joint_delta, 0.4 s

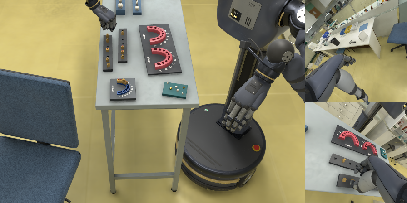R joints 44 76 -53 65 108 -104 -136, 371 -559 79, 2 -3 -100, -54 84 -4, 11, tips 15 28 124, 15 65 126, 7 43 74, -10 40 66, -21 40 59. L joints 60 48 -24 112 56 -108 34, 534 297 334, 0 0 -100, -100 0 0, 96, tips 15 12 123, 21 -106 124, 4 -106 125, -13 -107 122, -28 -104 102. Torso joints 746. Base. Camera 1223 611 1178, -47 -46 -75, -73 69 3

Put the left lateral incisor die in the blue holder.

R540443450442411440335500t500500500i500500500m500500500r500500500l499500499 L499500500501500500501500 B500500500
